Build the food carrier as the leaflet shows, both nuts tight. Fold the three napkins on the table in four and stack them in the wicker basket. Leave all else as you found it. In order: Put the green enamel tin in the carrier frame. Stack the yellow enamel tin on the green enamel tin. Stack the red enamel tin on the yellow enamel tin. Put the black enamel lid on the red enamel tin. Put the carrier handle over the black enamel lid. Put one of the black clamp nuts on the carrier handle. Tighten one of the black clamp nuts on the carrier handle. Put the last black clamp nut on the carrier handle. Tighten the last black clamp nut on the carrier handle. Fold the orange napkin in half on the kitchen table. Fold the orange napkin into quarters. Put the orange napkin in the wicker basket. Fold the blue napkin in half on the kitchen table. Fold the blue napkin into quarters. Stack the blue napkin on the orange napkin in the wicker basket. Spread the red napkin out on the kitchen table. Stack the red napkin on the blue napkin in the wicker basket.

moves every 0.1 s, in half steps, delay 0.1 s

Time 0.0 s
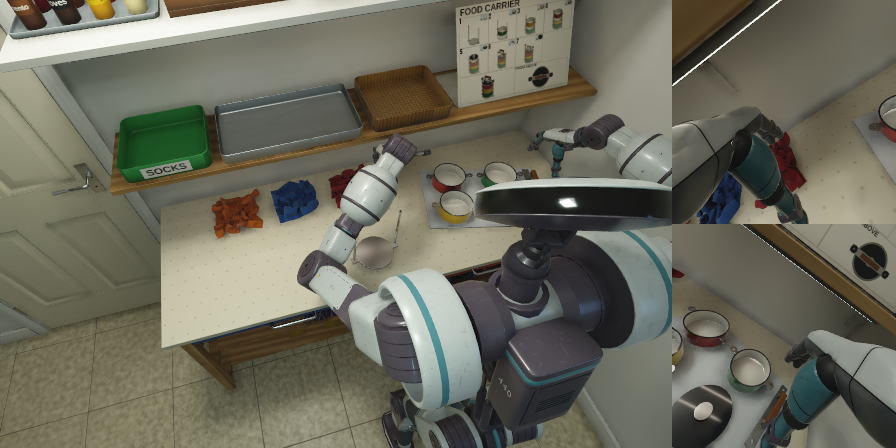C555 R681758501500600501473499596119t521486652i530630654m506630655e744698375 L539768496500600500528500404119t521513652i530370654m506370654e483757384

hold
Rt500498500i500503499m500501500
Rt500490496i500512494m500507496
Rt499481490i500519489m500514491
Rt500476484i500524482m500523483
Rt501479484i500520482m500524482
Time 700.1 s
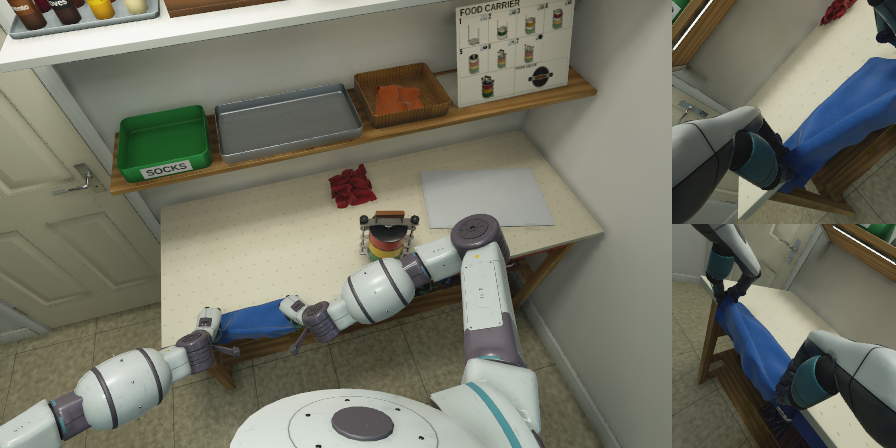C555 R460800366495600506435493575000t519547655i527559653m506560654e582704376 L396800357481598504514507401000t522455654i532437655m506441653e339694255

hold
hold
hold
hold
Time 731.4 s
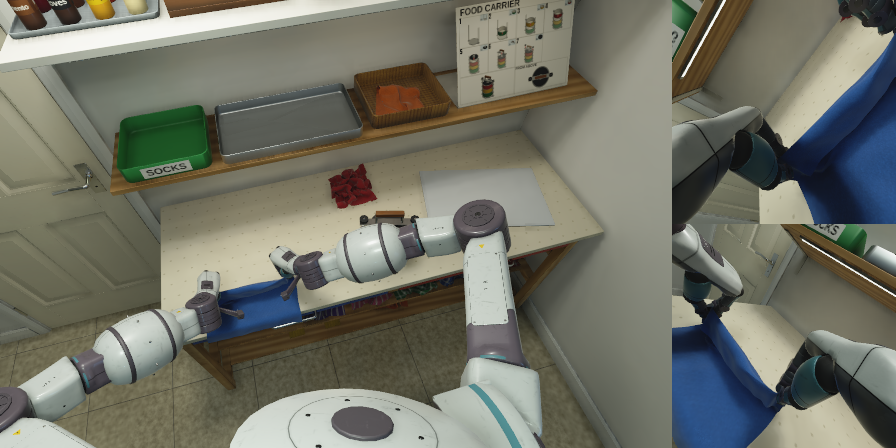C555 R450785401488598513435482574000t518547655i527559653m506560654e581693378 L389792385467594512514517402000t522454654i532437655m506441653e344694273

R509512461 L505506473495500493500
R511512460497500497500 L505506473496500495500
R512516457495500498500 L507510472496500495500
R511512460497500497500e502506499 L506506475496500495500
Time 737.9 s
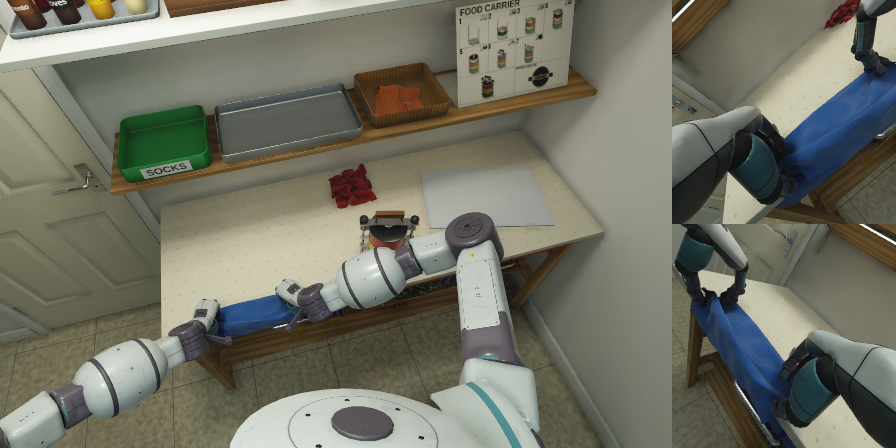C555 R455804382496600506435493576039t522528653i530587654m506588655e579703376 L393805366491599506513507401040t521473653i530413655m506412654e339695258

hold
hold
hold
R500498500 L500496500
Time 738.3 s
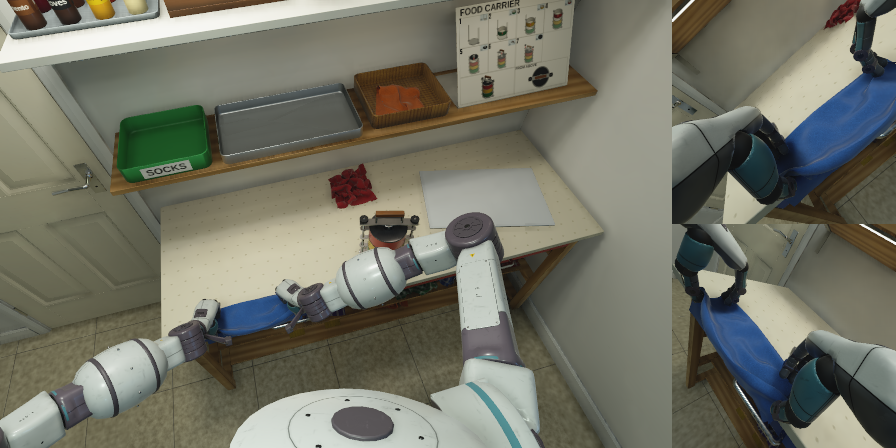C555 R455804382496600506435493576041t522527653i530589655m506589655e579703376 L393805366491599506513507401041t521473653i530411654m506411655e339695258

R500492500 L500490500
R500480500 L500480500
R500468500 L500470500
R499454498e506468504 L501454497
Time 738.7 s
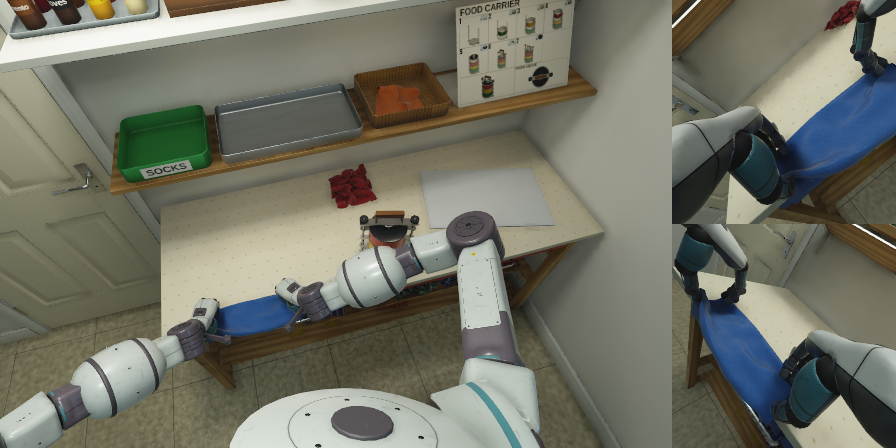C555 R455801382496600506435493576041t522527653i530589655m506589655e579702376 L393802366491599506513507401041t521473653i530411654m506411655e339694257

R498448494e505462507 L500446494
R497464497 L500462494
R499490496
hold
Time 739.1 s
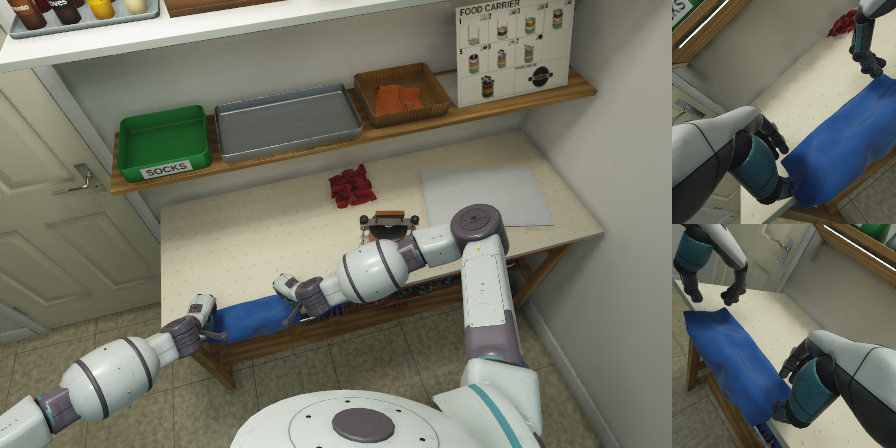C555 R455793381496600506435493576041t522527653i530589655m506589655e580696377 L393793365491599506513507401041t521473653i530411654m506411655e338690254

hold
hold
hold
hold
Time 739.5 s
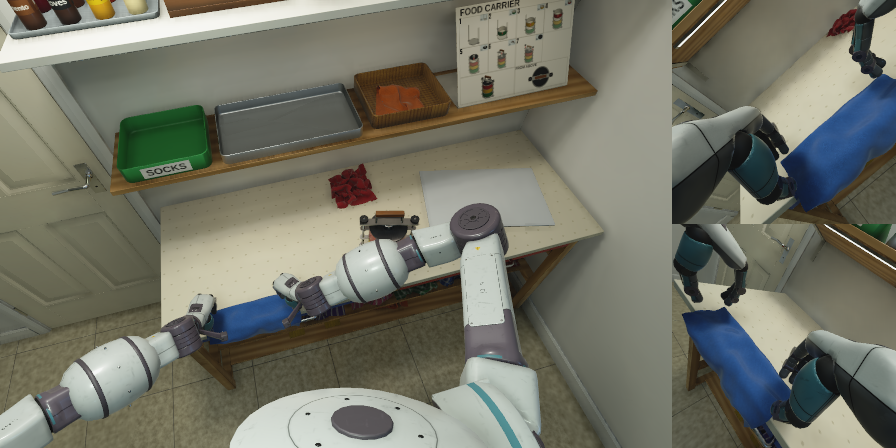C555 R455793382496600506435493576041t522527653i530589655m506589655e580696378 L393794365491599506513507401041t521473653i530411654m506411655e338690254

hold
hold
hold
hold
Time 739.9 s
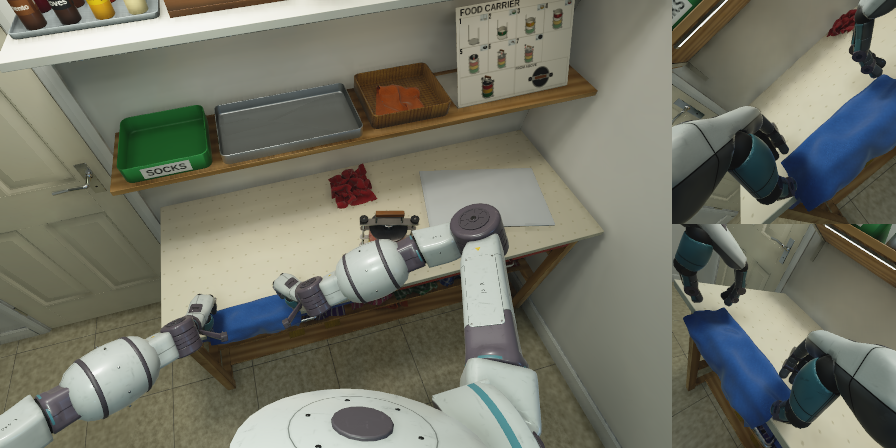C555 R455793382496600506435493576041t522527653i530589655m506589655e580696378 L393794365491599506513507401041t521473653i530411654m506411655e338690254

hold
hold
hold
hold
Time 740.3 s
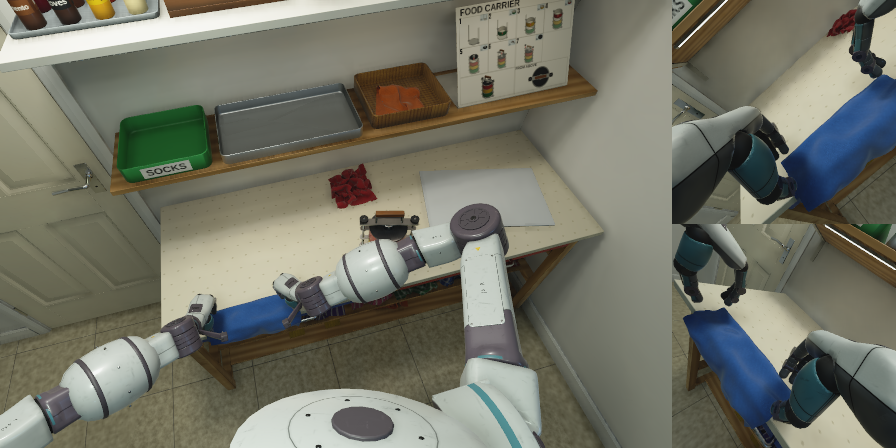C555 R455793382496600506435493576041t522527653i530589655m506589655e580696378 L393794365491599506513507401041t521473653i530411654m506411655e338690254

hold
R494500500503498501500 L505500502504500499500
R487500500504498505500 L511500507506500500500
R481502500506500506500 L516502509510502498500
R475502501510500509500 L519504512514502497500
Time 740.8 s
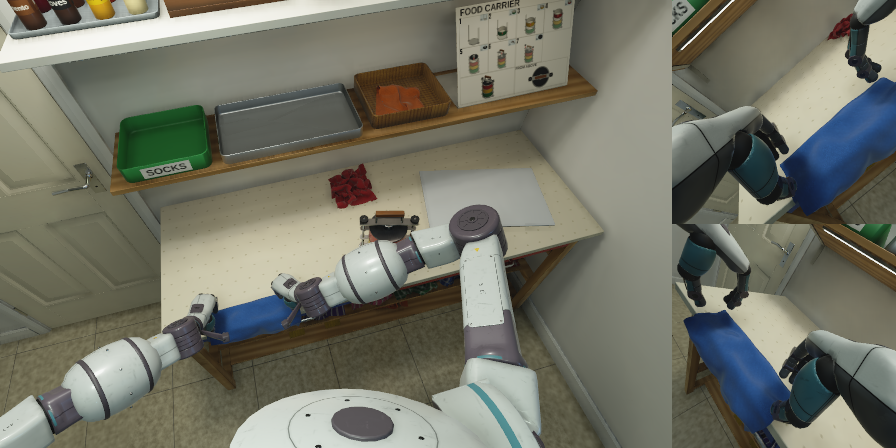C555 R453793382494600507435490575041t522527653i530589655m506589655e580697377 L394794366491599509513510401041t521473653i530411654m506411655e338691254

R472504499512500510500 L520506514516502496500
R473506501512500510500e488532496 L520506514518504498500e503516503
R475508501515500512500e489532493 L519506512518504498500
R477510500515500514500e493538492 L519510510518504498500
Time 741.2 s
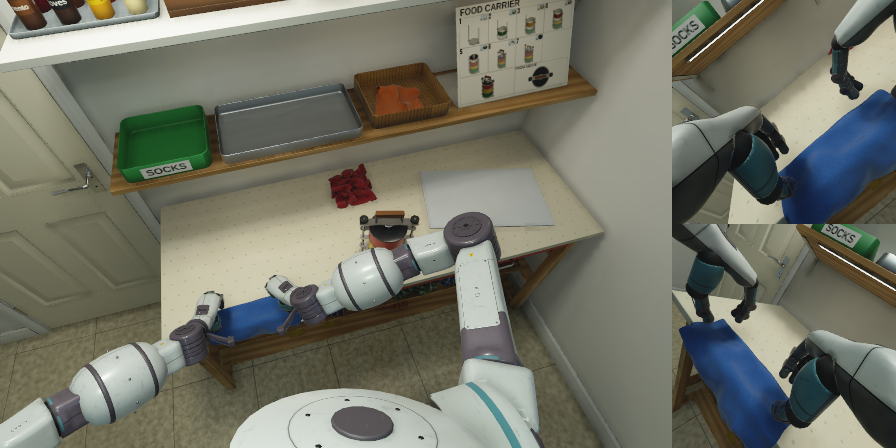C555 R447794382487598516436480574041t522527653i530589655m506589655e578703377 L398795370493598520511521403041t521473653i530411654m506411655e339694254

R483512500515500514500 L516512509519502495500
R487514500513500512500 L512516504519502495500
R492516501512500510500 L506514504518502498500
R496520499509500507500 L503520501512502498500
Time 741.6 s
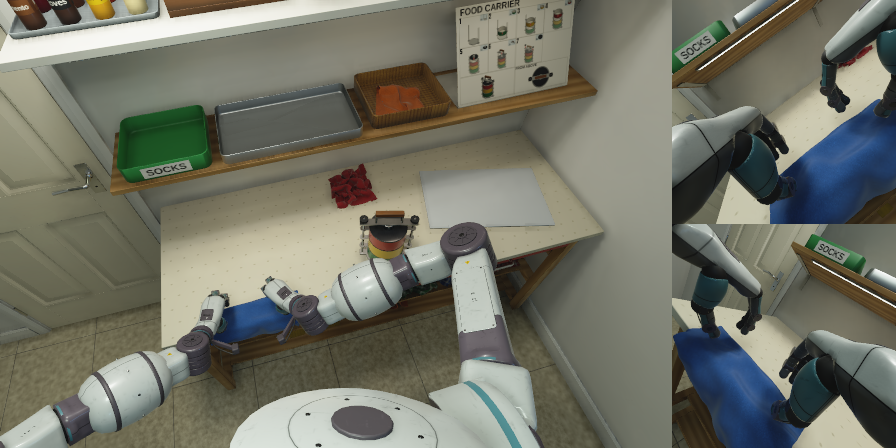C555 R444796383479595524438468572041t522527653i530589655m506589655e577711375 L401797372495595532510532406041t521473653i530411654m506411655e339700253

R499528498506500504500 L500528500506502498500
R500528500e497518492 L498528501
R500526500 L500524500
R501516502 L500518500
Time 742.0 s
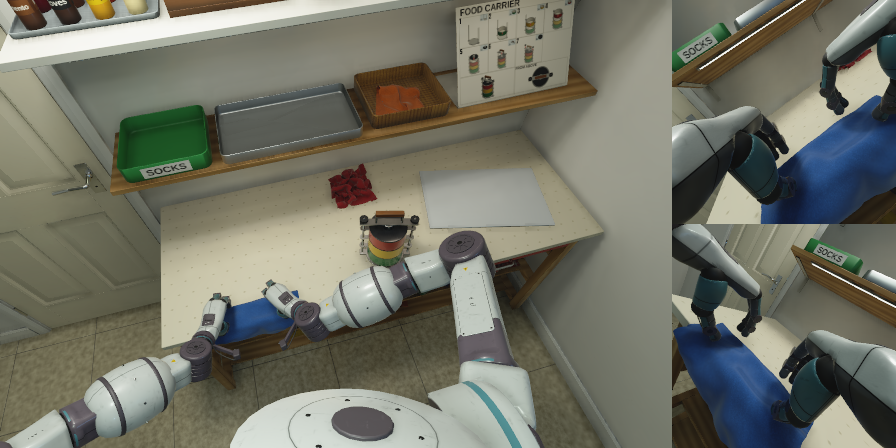C555 R443801383476593529439462570041t522527653i530589655m506589655e577717373 L402802372497593537509537408041t521473653i530411654m506411655e340704252

R501512502 L499510503
R500502506 L498502507
R497500510 L498502511
R497500514 L496502512
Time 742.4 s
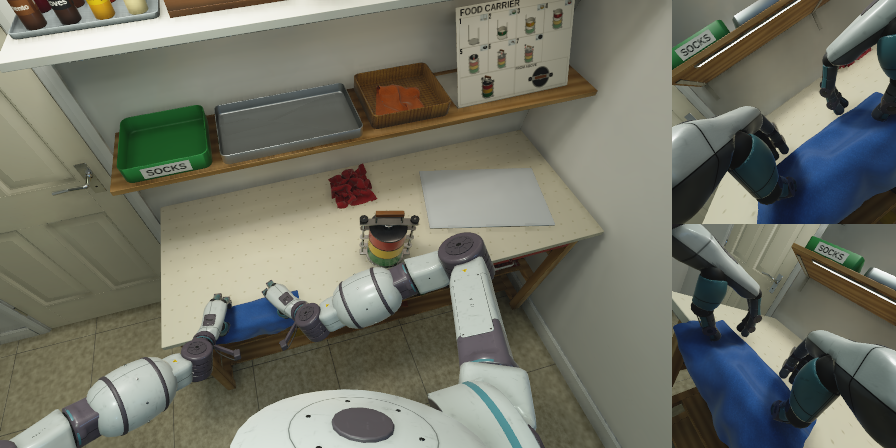C555 R443803384476593529439462570041t522527653i530589655m506589655e577718372 L401804373497593537509537408041t521473653i530411654m506411655e341705253

R497502514 L497502514
R497500514 L495502517
R497500514 L495502517
R497500514e495492504 L495502517
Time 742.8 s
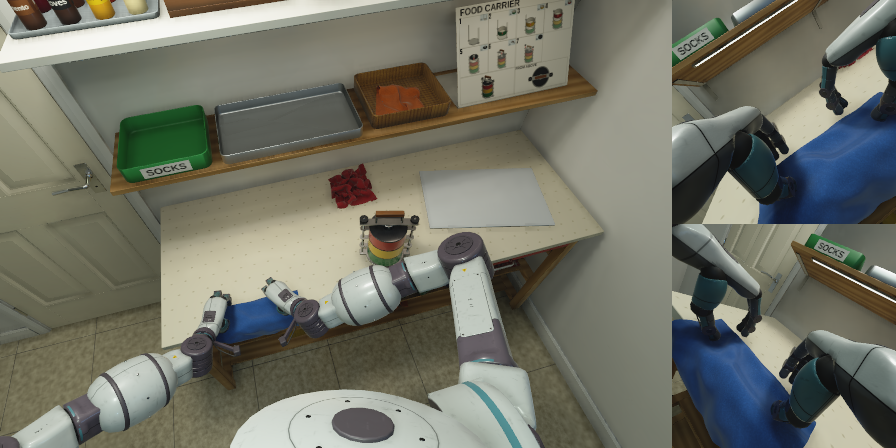C555 R442803386476593529439462570041t522527653i530589655m506589655e577718372 L401804376497593537509537407041t521473653i530411654m506411655e341705255

R497500514 L495502515
R495500515 L495502515503500501500t501500501
R496500512 L496502512
R497500510 L498502511
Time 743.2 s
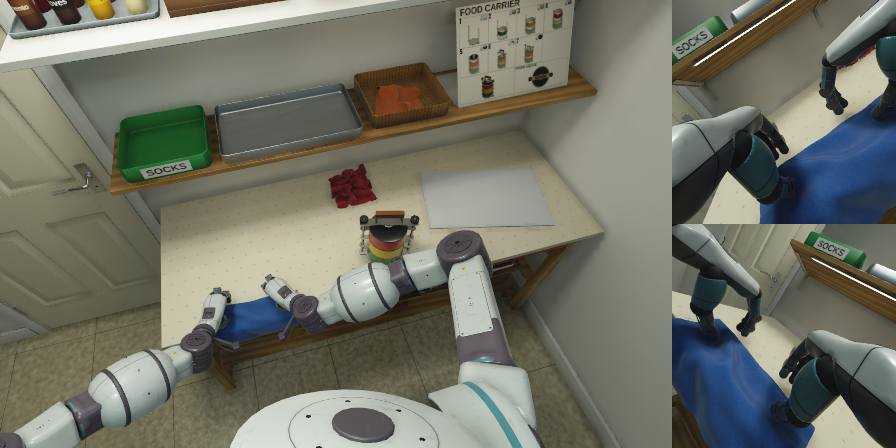C555 R441803389476593529439462570041t522527653i530589655m506589655e576717373 L400803379496593537509537408042t521473653i530411654m506411655e341705256

Lt500499500
Lt500498500
Lt500497500
hold
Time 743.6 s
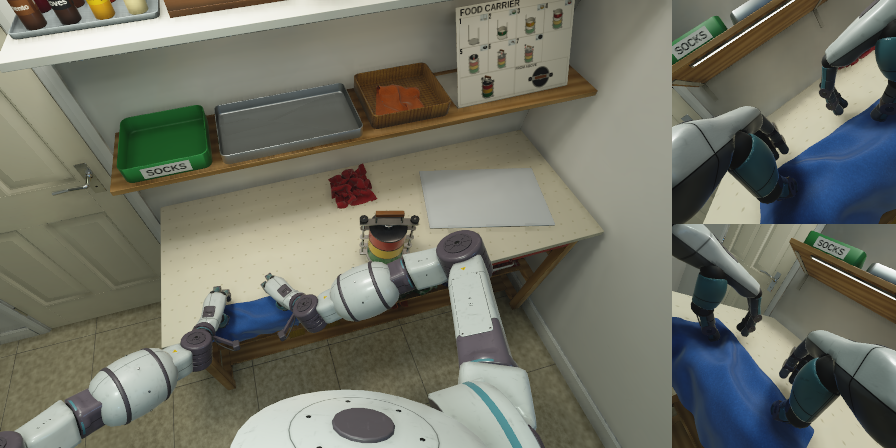C555 R441803390476593529439462570041t522527653i530589655m506589655e575717373 L400803379496593537509537408042t522474654i530411654m506411655e341705257

Lt500498499
hold
hold
hold
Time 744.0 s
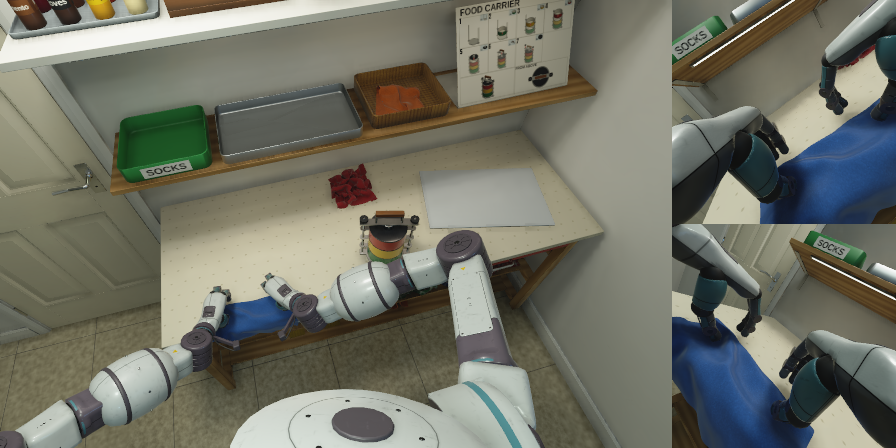C555 R441803390476593529439462570041t522527653i530589655m506589655e576717373 L400804379496593537509537408040t522472653i530411654m506411655e342706257

hold
Lt499500500
Lt499501500
R500500500
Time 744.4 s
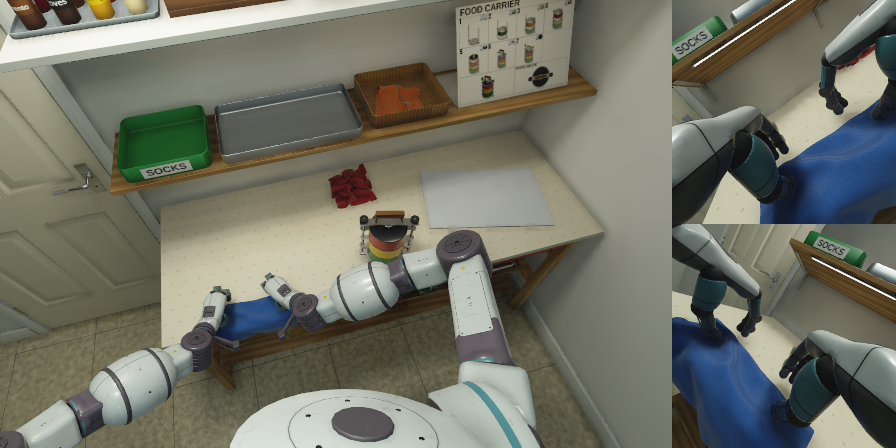C555 R441803390476593529439462570041t522527653i530589655m506589655e576717373 L400804380496593537509537408040t522472653i530411654m506411655e342706257

R499498498
R501494496
R502490493 Lt499501501
R500486489
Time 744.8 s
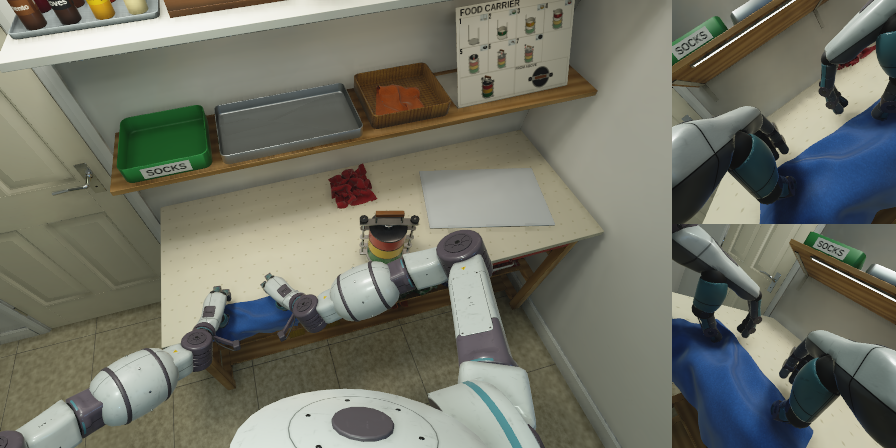C555 R441802390476593529439462570041t522527653i530589655m506589655e576717373 L400804380496593537509538408040t522472653i530411654m506411655e342706257

R501486485
R501492480e497496503 Lt499502500
R500498477 Le499496504
R498502477 L498502501
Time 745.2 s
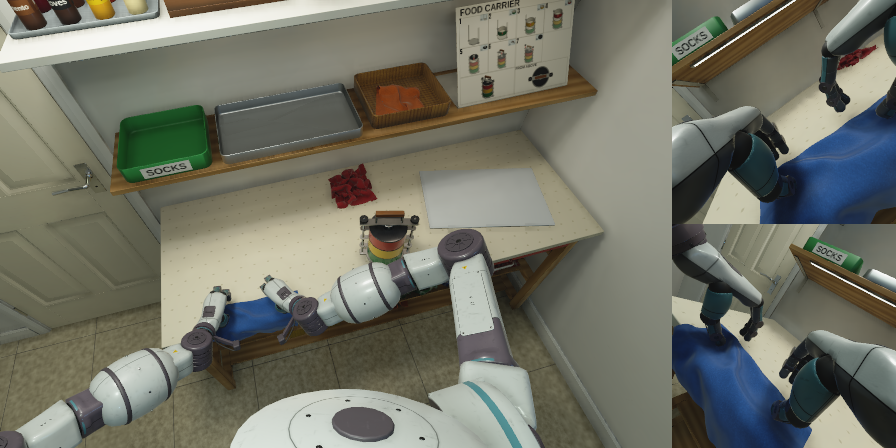C555 R441800386476593529439462570041t522527653i530589655m506589655e576716373 L400804380496593537509538408040t521471654i530411654m506411655e342706257

R499506479 Lt499503500
R499514485 Lt500501500
R499516492
R501516497 Lt500502500
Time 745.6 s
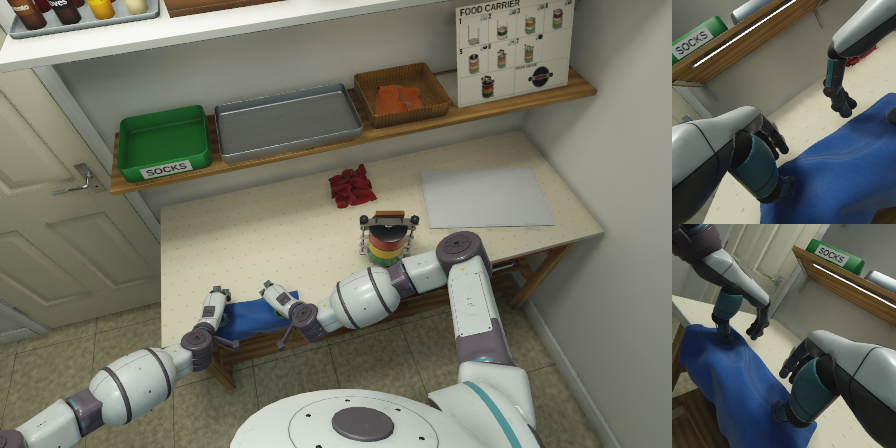C555 R441801382476593529439462570041t522527653i530589655m506589655e575718373 L399804380496593537509538408041t521472653i530411654m506411655e341705257

R499512498
R500506500
Rt500499500
R499502504
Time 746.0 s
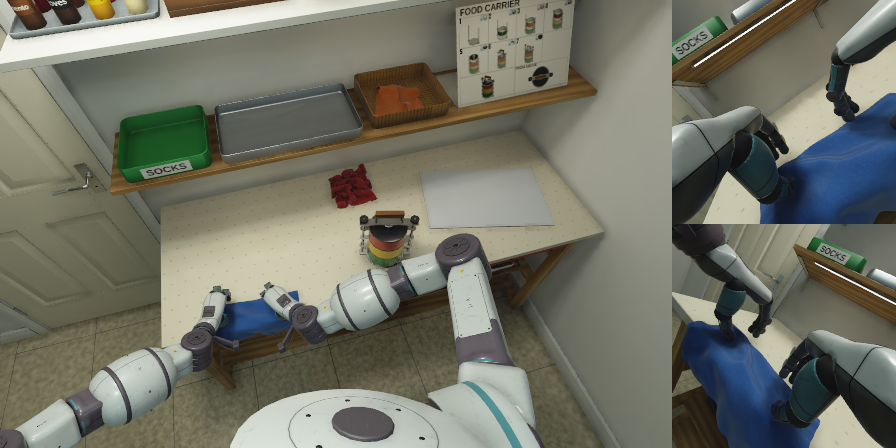C555 R441803382476593529439462570041t522528653i530589655m506589655e575719372 L399804380496593537509538408041t521472653i530411654m506411655e341705257

R497502510
R497502514e495494504 Lt500502501
R495502517t499499501e493492505
R495502517
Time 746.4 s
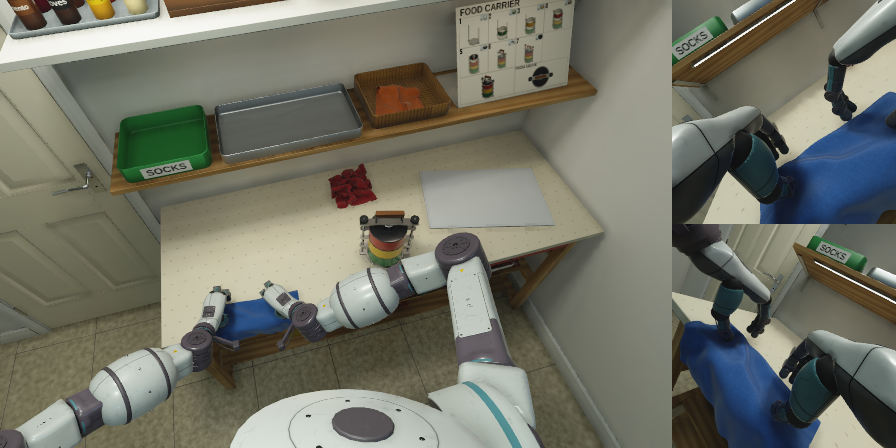C555 R441803383476593528439463570041t522527653i530589655m506589655e575719372 L399804380496593537509538408041t521472653i530411654m506411655e341705257

R495502515
R495504515 Lt500503500
R495504517
R496504518
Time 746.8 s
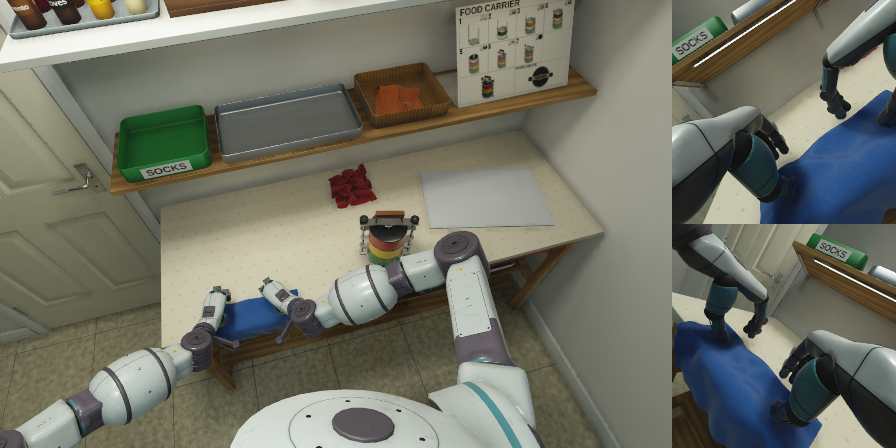C555 R440803386476593528439463570042t522527654i530589655m506589655e574718373 L399804380496593537509538408040t521472653i530411654m506411655e341705257

R496504518 Lt501504500
R495504517t499500499
R495504517
R495504517t498500499e494496502
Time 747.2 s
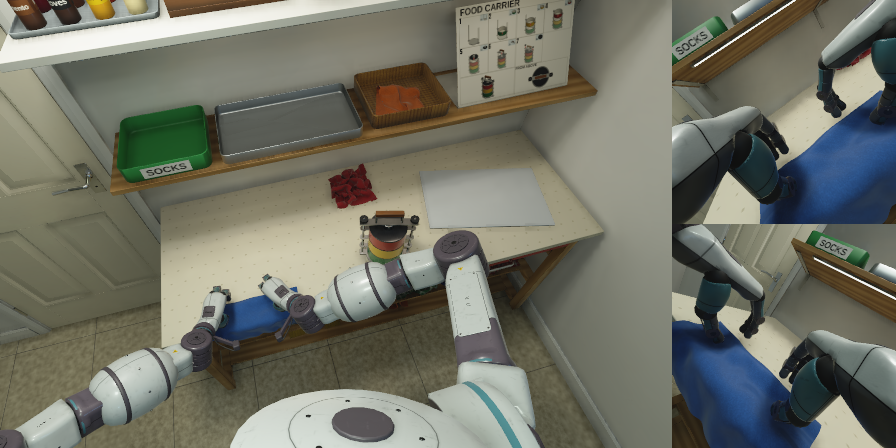C555 R439803389476593528439463570042t522527654i530589655m506589655e574717373 L399804380496593537509538408041t521473653i530411654m506411655e341705257

R497502516
R498502513
R498502507 Lt500503501
R499502504t500500501
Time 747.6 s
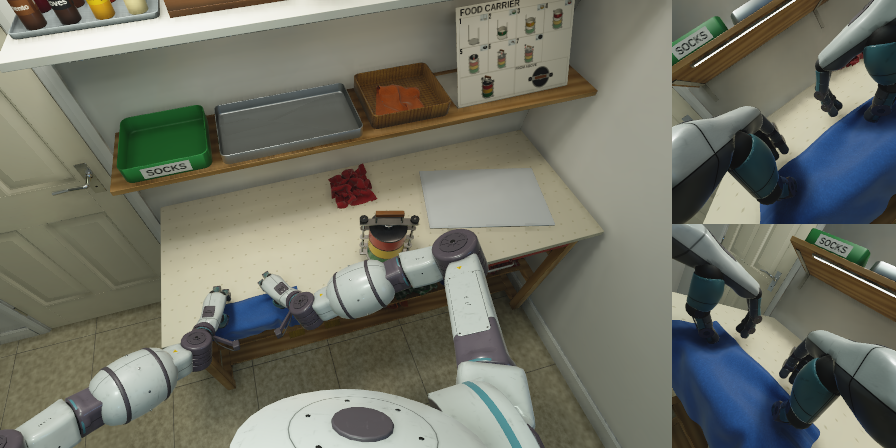C555 R438803392476593528439463570041t521527653i530589655m506589655e573716373 L399804380496593537509538408042t522473653i530411654m506411655e341705257

hold
hold
hold
hold
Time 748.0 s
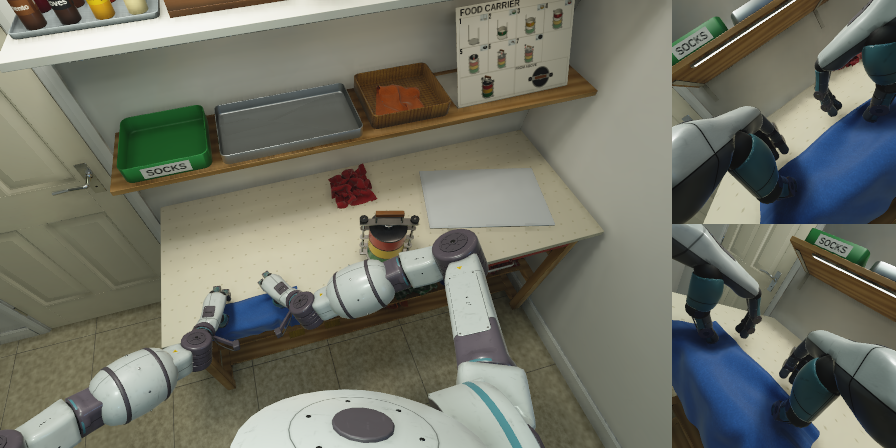C555 R438803392476593528439463570041t521527653i530589655m506589655e573716373 L399803380496593537509538408041t521473653i530411654m506411655e341705257

hold
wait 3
L500492500
L501480496
Rt501499500 L503470484509498501500t500501500
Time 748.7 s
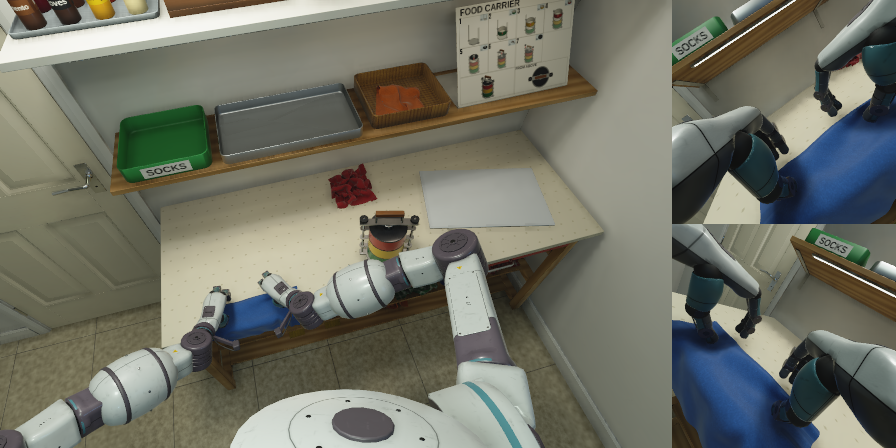C555 R438803392476593528439463570041t521528653i530589655m506589655e573716374 L400803380496593537509537408042t521473653i530411654m506411655e341705257

L506468468515496501500i500498501m500498500
L509476454520494501500t500503499i500495500m500495499
L511482447520494503500t500507500i500492500m500491500e496510459
L512490445522494503500t500510500i500490500m500489500e497510463
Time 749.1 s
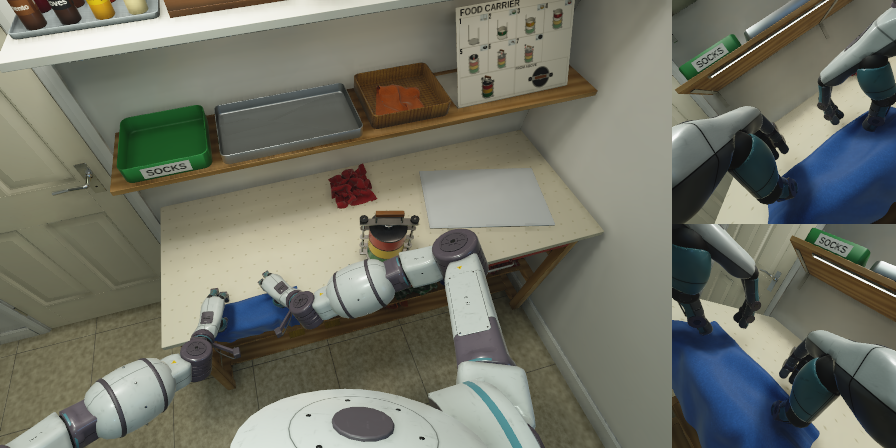C555 R438803392476593528439463570041t521527653i530589655m506589655e573716374 L401797374494589545511545412046t521476654i530409655m506409655e340705250

L513494447522494503500t500511500i500489500m500489500
L513502448524492502500t500511500i500489500m500489500
L514510450527492503500t500509500i500491500m500492500
L515520454527492505500m500495500
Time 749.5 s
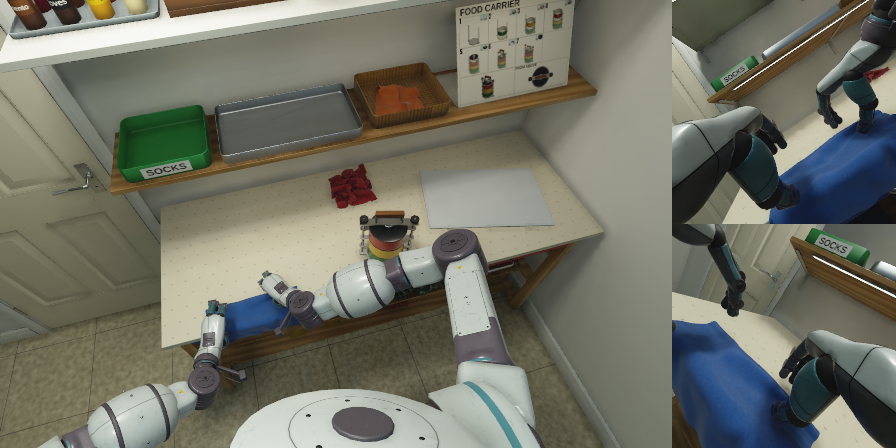C555 R438803392476593528439463570041t521527653i530589655m506589655e573716373 L403795363490581558514559420071t521488653i530396655m506396654e340708242

L517530458527492505500
L517538464527492505500e522558513
L516544467528492507500e525562521
L515546476528492507500
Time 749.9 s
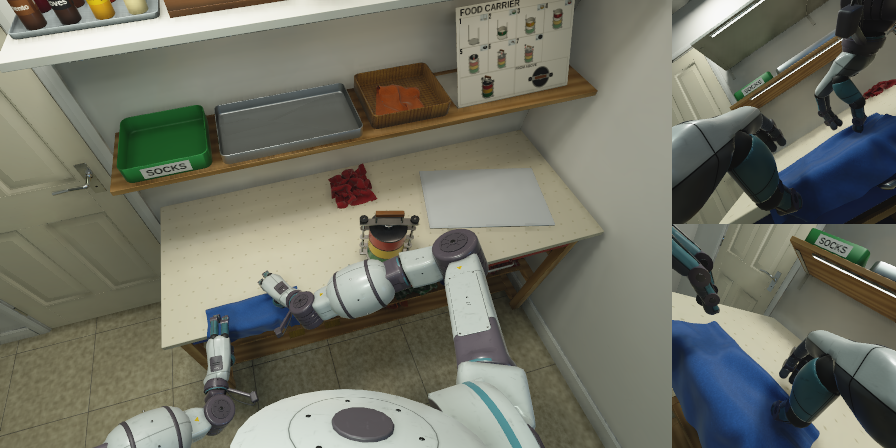C555 R438803392476593528439463570041t521527653i530589655m506589655e573716374 L406799355484569570515572432082t521493654i530391655m506391654e343718242

L515548482528492507500
Rt500499500 L516552490528492507500
L515556495525492506500
L514548497519494506500e540560528
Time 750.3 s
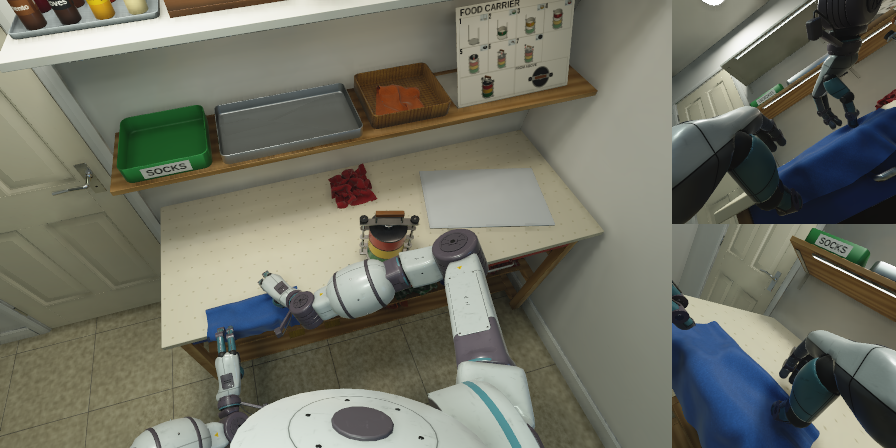C555 R438803392476593528439463570041t521527653i530589655m506589655e573716374 L409809350476551583514586451082t521493654i530391655m506391654e350733246

L510534498513496506500
L505518502507498502500
hold
hold
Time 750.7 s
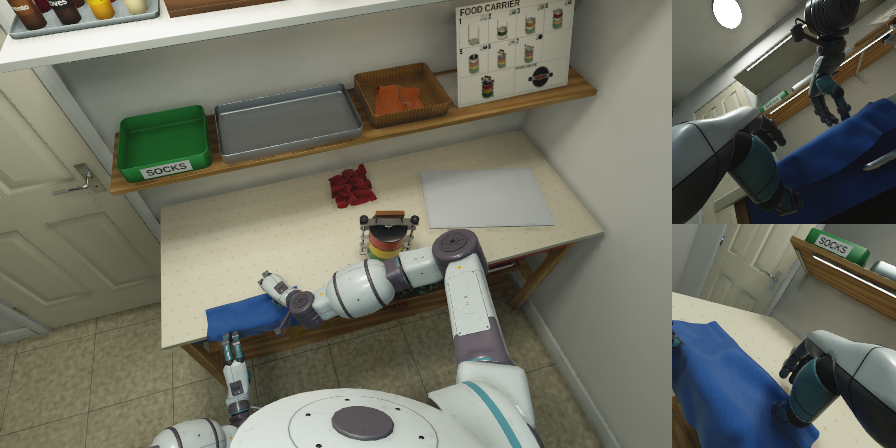C555 R438803392476593528439463570041t521527653i530589655m506589655e573716374 L411816351473541587513591461082t521493654i530391655m506391654e357742251

hold
hold
L499504504
L497508510
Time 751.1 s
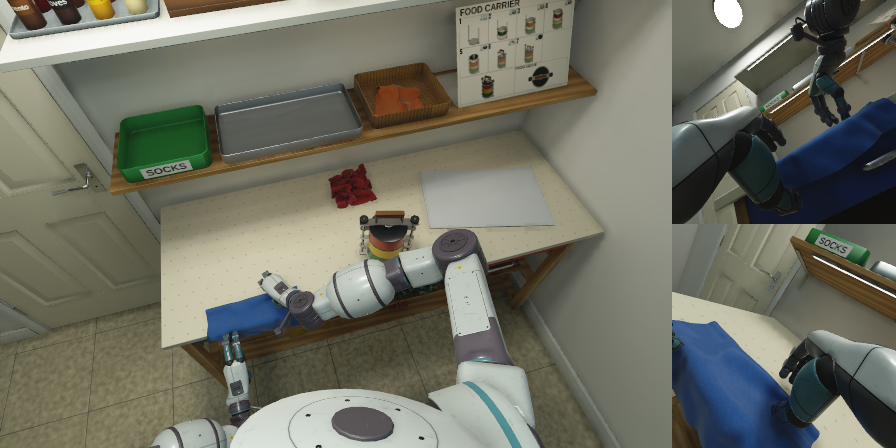C555 R438803392476593528439463570041t521527653i530589655m506589655e573716374 L411816351472541587513591461082t521493654i530391655m506391654e357743251

L495510517
L495512521
L494510525
L492508526
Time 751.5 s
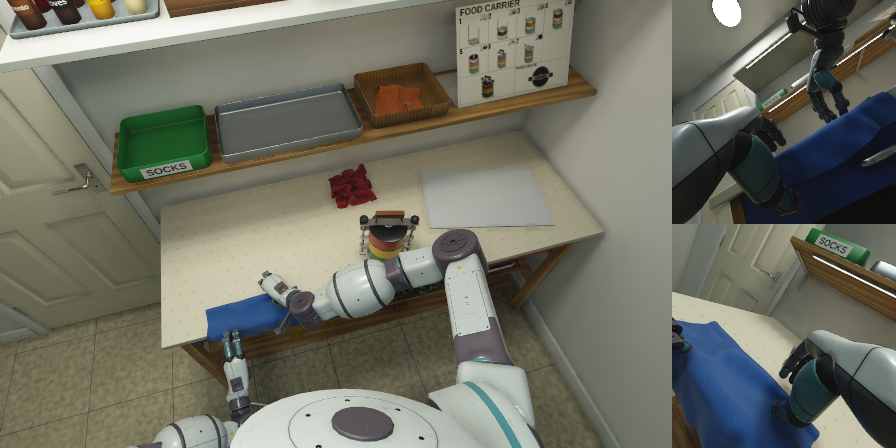C555 R438803392476593528439463570041t521527653i530589655m506589655e573716374 L410819354472541587513591461082t521493654i530391655m506391654e358744252

L492506526
L492504526
L494502525e504498518
Rt500499501 L492500526
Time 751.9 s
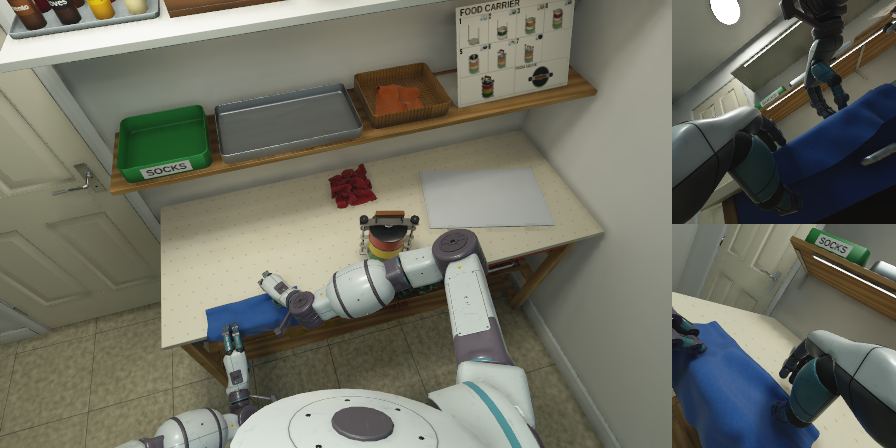C555 R438803392476593528439463570041t521527653i530589655m506589655e573716374 L408819360472541587513591461082t521493654i530391655m506391654e359745254

L492500526
L495498521
L498488513
L498478505
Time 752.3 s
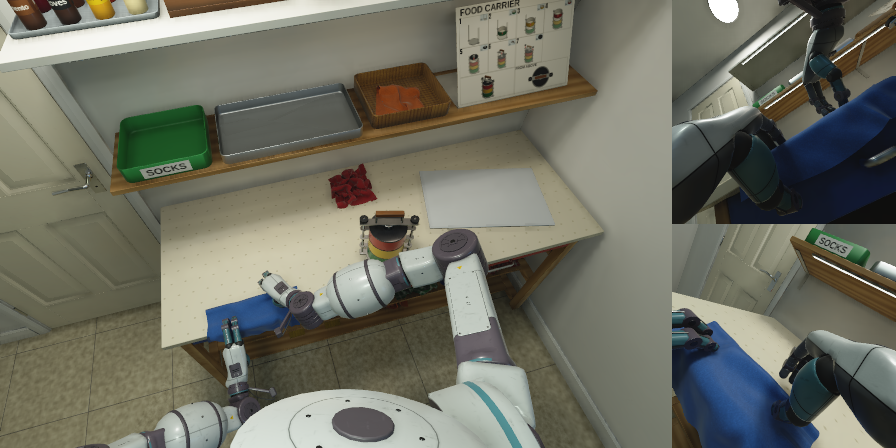C555 R438803392476593528439463570041t521528654i530589655m506589655e573716373 L407819365472541587513591461082t521493654i530391655m506391654e359744257

L499474498
L501474496
Rt500499500 L502474493
L501476491501500502500
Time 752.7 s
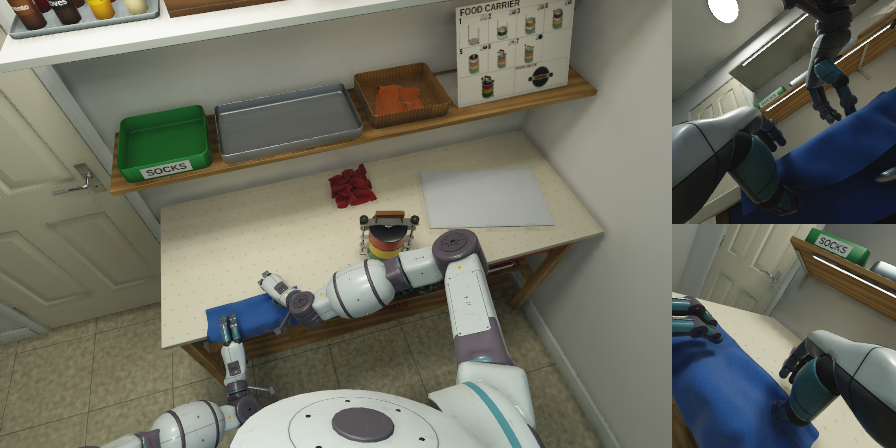C555 R438803392476593528439463570041t521528654i530589655m506589655e573716374 L407814364472541587513591461082t521493654i530391655m506391654e357742256

L502476489e488484496
L502476489
Rt501498499 L501476491
L499478492
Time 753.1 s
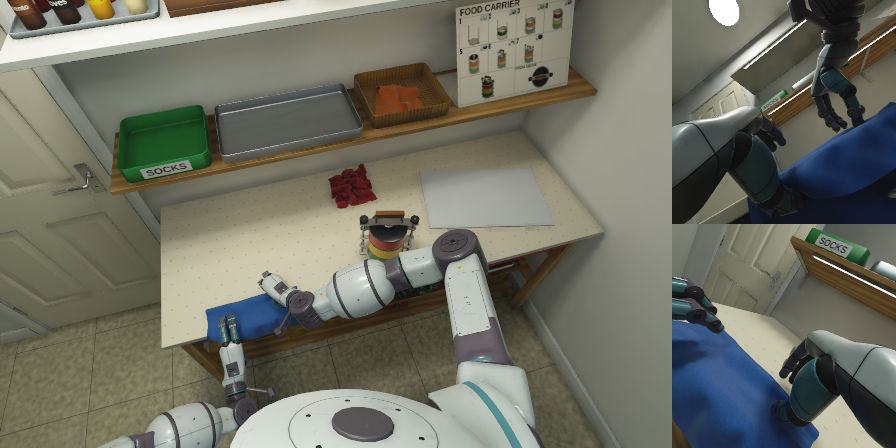C555 R438803392476593528439463570041t521528654i530589655m506589655e573716374 L408808362472541587512591461082t521493654i530391655m506391654e355738254

L500474494
L498474494
L499474496
Rt500499501 L497474497
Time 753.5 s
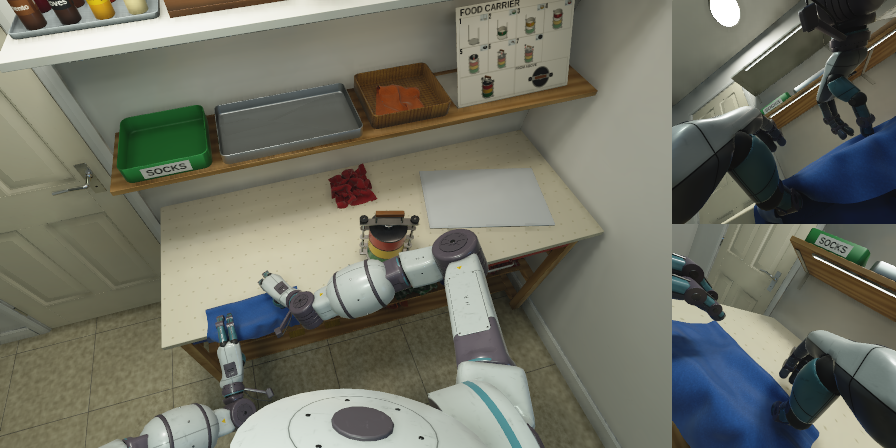C555 R438803392476593528439463570042t521527652i530589655m506589655e573716374 L408803360472541587512591461082t521493654i530391655m506391654e352735252

L496474499
L493474498e489480498
L493480498
L496486499
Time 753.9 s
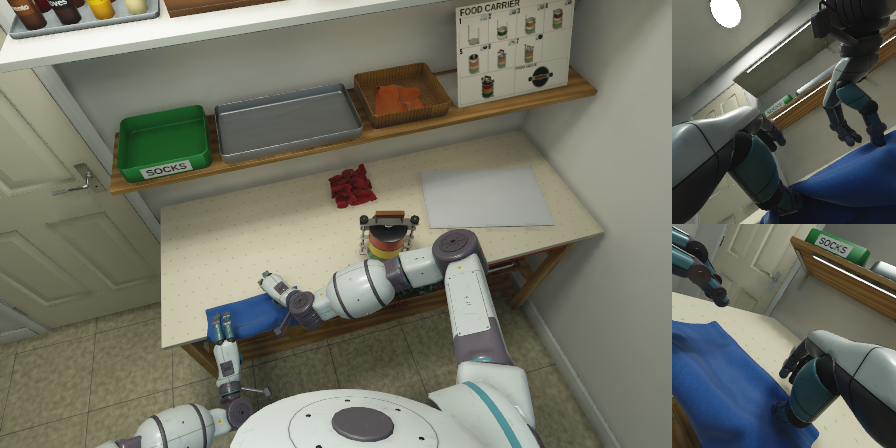C555 R438803392476593529439463570041t521527653i530589655m506589655e573716374 L407797360472541587512591461082t521493654i530391655m506391654e350732250

L498494501
hold
hold
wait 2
Rt500499501 L493502498
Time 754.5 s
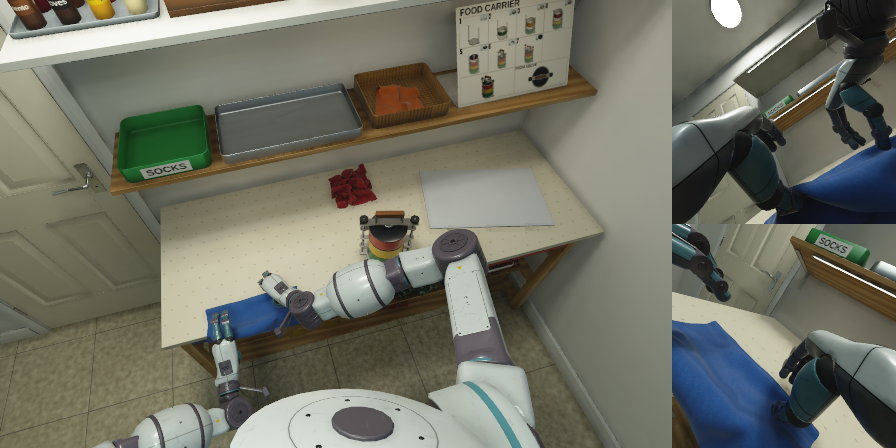C555 R438803392476593528439463570041t521527653i530589655m506589655e573716374 L406796360472541587512591461082t521493654i530391655m506391654e349731250

L486506497
L479508495
L474512492
L472514493
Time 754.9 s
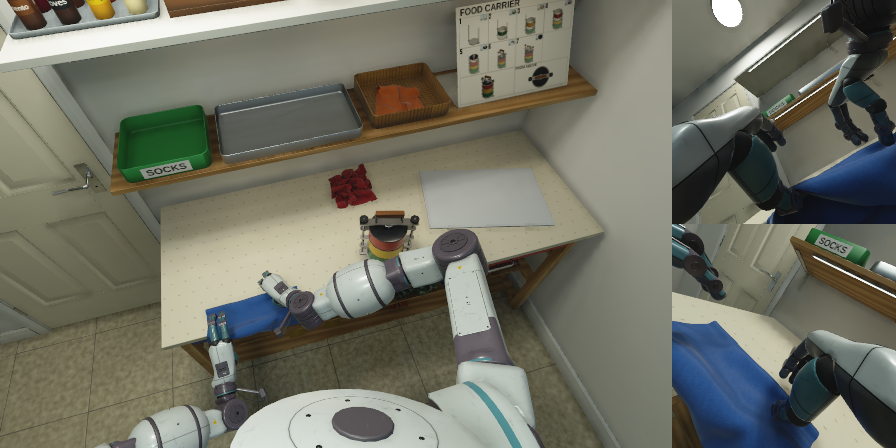C555 R438803392476593528439463570041t521528654i530589655m506589655e573716374 L403797359472540587512591461082t521493654i530391655m506391654e349730249

L472516493
L473516495
L473516495
L473516495
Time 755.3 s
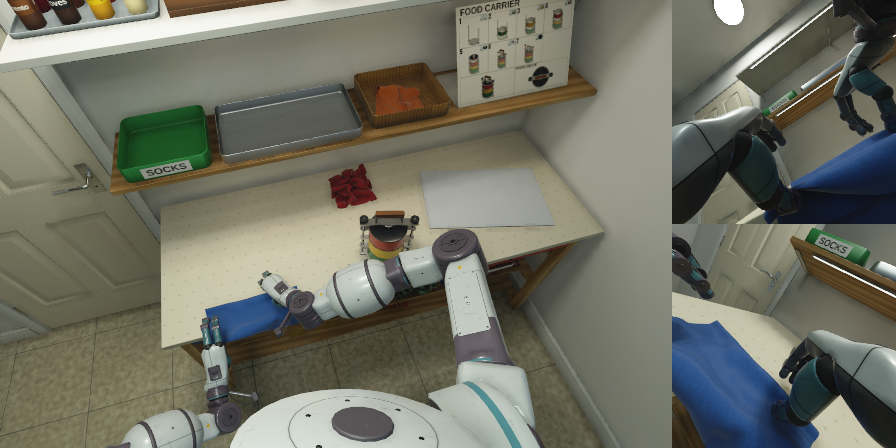C555 R438803392476593528439463570041t521528654i530589655m506589655e573716374 L397800357472541587512591461082t521493654i530391655m506391654e348729246

Rt501498500 L475518494e497494499
L475518494
L475518494
L475520494
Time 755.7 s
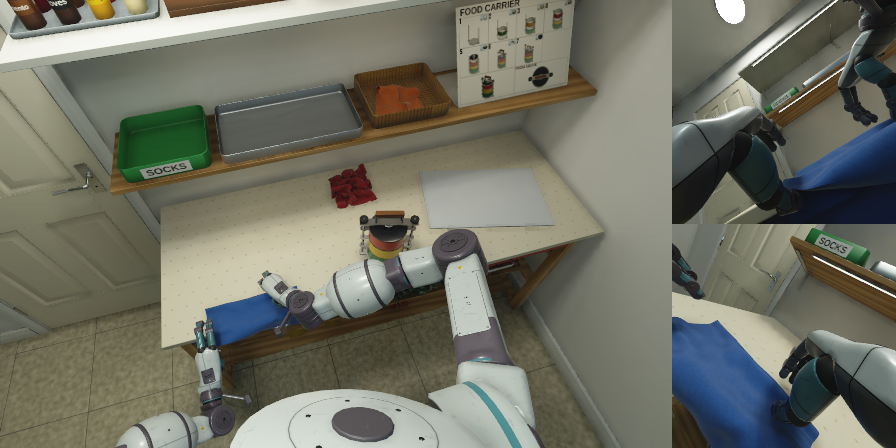C555 R438803392476593528439463570041t521527654i530589655m506589655e573716374 L392804356472540587512591462082t521493654i530391655m506391654e348728245

Rt500498500 L475518494
L474516492
L473516491
L473514491
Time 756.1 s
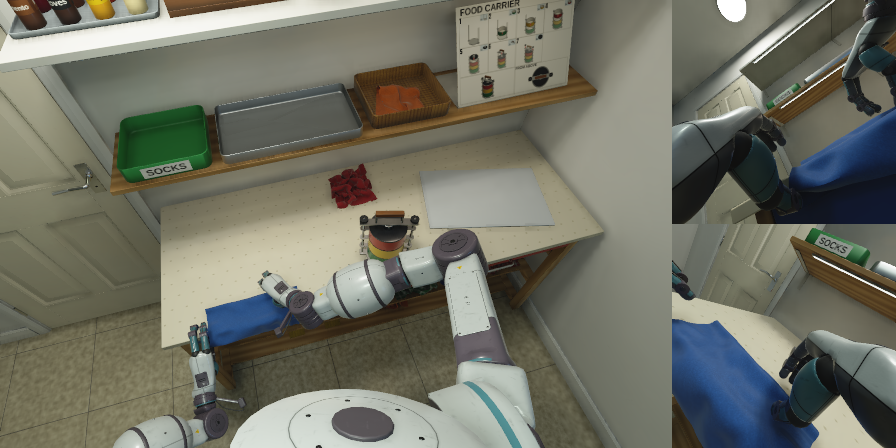C555 R438803392476593528439463570042t521527653i530589655m506589655e573716374 L386807354472540587512591462082t521493654i530391655m506391654e347728244

L474512488
L478512485
Rt500499500 L482514479
L491514476e499498496
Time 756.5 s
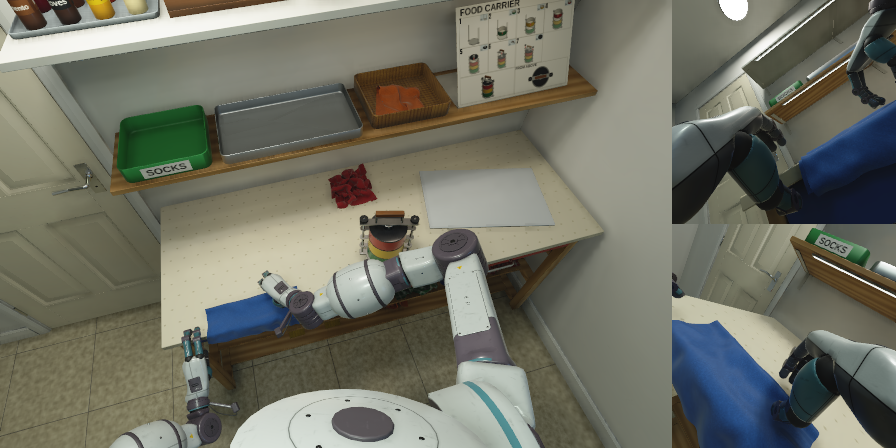C555 R438803392476593528439463570042t521527653i530589655m506589655e573716374 L381810351472540587512591461082t521493654i530391655m506391654e347727241

L499512475
L505508479
L505506483
L501504491
